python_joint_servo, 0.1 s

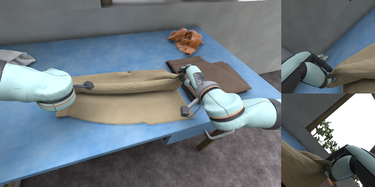R joints 55 86 -52 142 19 -82 119, 540 -247 908, 67 0 -74, 74 0 67, 0, tips 15 38 102, 18 50 105, 3 44 103. L joints 127 54 -118 119 -164 100 -81, 588 175 873, 32 16 -93, -83 -43 -36, 0, tips 14 -34 104, 18 -49 106, 1 -45 105. Torso joints 133. Base. Head -11 34. Camera 224 -18 1233, 62 -16 -77, -19 -98 5
right.servo_j([0.960, 1.505, -0.901, 2.481, 0.340, -1.437, 2.085])
right.gripper.move(0.000)
right.move_thumb(0.015, 0.038, 0.102)
right.move_index(0.018, 0.050, 0.105)
right.move_middle(0.003, 0.044, 0.103)
left.servo_j([2.211, 0.934, -2.060, 2.071, -2.863, 1.739, -1.406])
left.gripper.move(0.000)
left.move_thumb(0.014, -0.034, 0.104)
left.move_index(0.018, -0.049, 0.106)
left.move_middle(0.001, -0.045, 0.105)
torso.move(0.133)
base.move(0.000, 0.000, 0.000)
head.move(-0.200, 0.601)

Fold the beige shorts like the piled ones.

right.servo_j([0.862, 1.471, -0.942, 2.485, 0.162, -1.461, 2.151])
right.move_thumb(0.019, 0.070, 0.080)
right.move_index(0.016, 0.023, 0.091)
right.move_middle(0.004, 0.035, 0.098)
left.servo_j([2.239, 0.890, -2.127, 2.082, -2.861, 1.730, -1.327])
left.move_thumb(0.020, -0.073, 0.078)
left.move_index(0.016, -0.018, 0.089)
left.move_middle(0.005, -0.032, 0.098)
head.move(-0.198, 0.602)
